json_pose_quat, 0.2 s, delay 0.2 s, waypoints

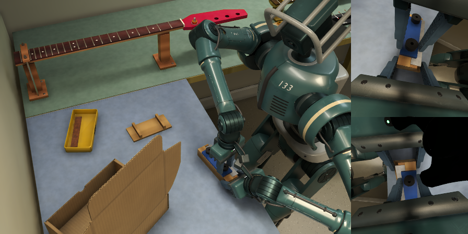R 345 131 60, 0 0 -100, 94 35 0, 35. L 329 161 23, 12 -74 -66, -97 -22 6, 57. Base. Camera 772 829 1116, -24 -66 -72, -94 35 -1
{"right": {"position": [0.345, 0.131, 0.060], "rotation": [0.000, 0.570, 0.821, 0.001], "gripper": 0.035}, "left": {"position": [0.329, 0.161, 0.023], "rotation": [0.277, 0.720, -0.560, 0.302], "gripper": 0.057}, "base": [0.000, 0.000, 0.000]}

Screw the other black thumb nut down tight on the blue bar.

{"right": {"position": [0.344, 0.130, 0.060], "rotation": [0.000, 0.240, 0.971, 0.002]}, "left": {"position": [0.329, 0.161, 0.020], "rotation": [0.275, 0.719, -0.565, 0.299], "gripper": 0.054}}
